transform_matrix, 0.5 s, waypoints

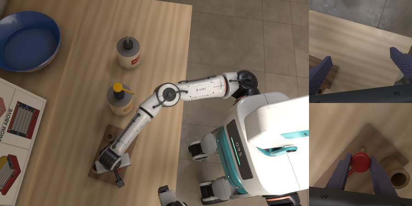R 595 -55 73, 0 0 -100, 100 8 0, 40. L 432 153 287, 0 0 -100, -8 100 0, 128. Base. Camera 510 95 1217, -11 -34 -93, -98 20 5
right matrix: -0.081 0.997 0.000 0.595 0.997 0.081 -0.003 -0.055 -0.003 0.000 -1.000 0.073; gripper: 0.040
left matrix: -0.996 -0.085 0.003 0.432 -0.085 0.996 -0.002 0.153 -0.003 -0.002 -1.000 0.287; gripper: 0.128
base: 0.000 0.000 0.000

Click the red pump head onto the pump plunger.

right matrix: 0.392 0.920 -0.004 0.556 0.920 -0.392 -0.001 -0.207 -0.003 -0.003 -1.000 0.201; gripper: 0.001
left matrix: -0.996 -0.085 0.004 0.431 -0.085 0.996 -0.001 0.152 -0.003 -0.001 -1.000 0.287
